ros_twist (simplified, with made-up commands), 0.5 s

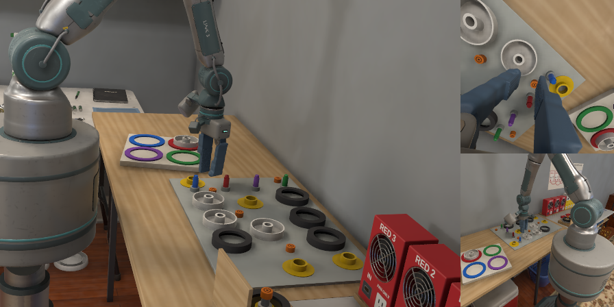R 463 77 90, 0 1 -100, -40 92 1, 31. Base. Camera 40 -1373 676, 30 89 -33, 95 -28 11

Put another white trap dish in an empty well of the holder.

twist: {linear: {x: -0.003, y: -0.044, z: -0.066}, angular: {x: 0.00, y: 0.00, z: 0.00}}
gripper: {position: 0.031}
cmd_vel: {linear: {x: 0.000, y: 0.000}, angular: {z: 0.000}}
